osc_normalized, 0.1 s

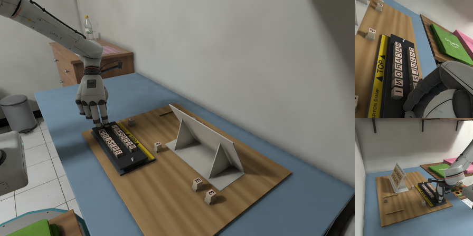R 488 -7 56, 1 -1 -100, -43 -90 0, 19, tips 20 43 176, 34 83 178, 9 84 177, -14 57 88, -30 57 79. Base. Camera 295 -808 511, 51 71 -49, 82 -58 0

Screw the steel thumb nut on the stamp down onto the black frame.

[-0.002, -0.001, -0.002, 0.001, 0.000, -0.313, 0.95, 0.000, 0.000, 0.000, 0.000, 0.000, 0.000, 0.000, 0.000, 0.000, 0.000, 0.004, -0.008, -0.002, 0.004, -0.010, 0.000, 0.000, 0.000]
